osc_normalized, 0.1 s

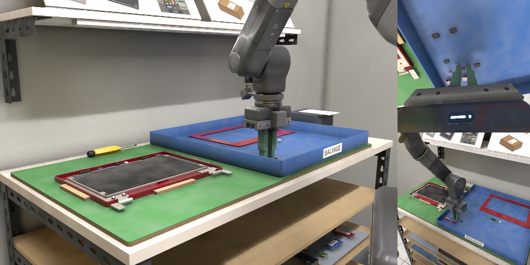R 408 -341 828, 0 0 -100, -50 -87 0, 13. Base. Camera 179 532 1064, 42 -89 -20, -91 -42 0

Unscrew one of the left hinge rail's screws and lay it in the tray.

[0.000, 0.005, 0.043, 0.000, 0.000, 0.000, 0.77, 0.000, 0.000, 0.000]
